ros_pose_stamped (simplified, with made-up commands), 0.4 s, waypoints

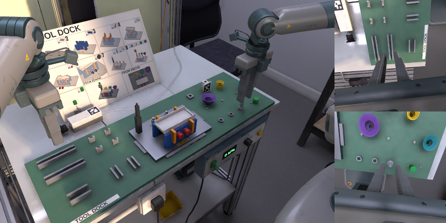R 479 -261 936, 0 0 -100, 1 -100 0, 30. L 584 345 1015, 0 0 -100, -100 -8 0, 22. Base. Camera 60 400 1485, 60 -46 -65, -60 -80 2
right_pose: {position: {x: 0.4787, y: -0.2607, z: 0.9357}, orientation: {x: -1.000, y: -0.005, z: 0.000, w: 0.000}}
right_gripper: {position: 0.0296}
left_pose: {position: {x: 0.5841, y: 0.3446, z: 1.0151}, orientation: {x: -0.736, y: 0.677, z: -0.002, w: 0.001}}
left_gripper: {position: 0.0216}
base: {forward: 0.0000, left: 0.0000, turn_left: 0.000}

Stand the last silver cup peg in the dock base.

right_pose: {position: {x: 0.4806, y: -0.2614, z: 0.8995}, orientation: {x: -1.000, y: -0.005, z: 0.000, w: -0.001}}
left_pose: {position: {x: 0.5840, y: 0.3444, z: 1.0152}, orientation: {x: -0.736, y: 0.677, z: -0.002, w: 0.001}}
base: {forward: -0.0001, left: 0.0001, turn_left: 0.000}
